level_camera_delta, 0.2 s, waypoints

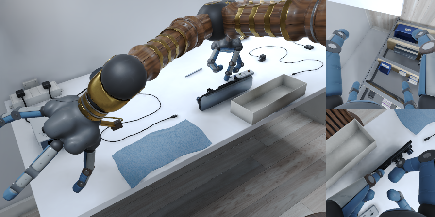R 214 611 1089, -8 84 -53, -63 37 68, 15, tips 0 0 179, 34 0 132, 0 34 132, -34 0 132. L -307 431 473, -76 64 1, 64 76 -16, 195, tips 0 110 179, 110 0 179, 0 -110 179, -110 0 179. Camera 712, -5 57 82, 100 8 0

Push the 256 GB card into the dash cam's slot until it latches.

R501491507500500500501t500500500i500500501m500500500r500500500 L500500500
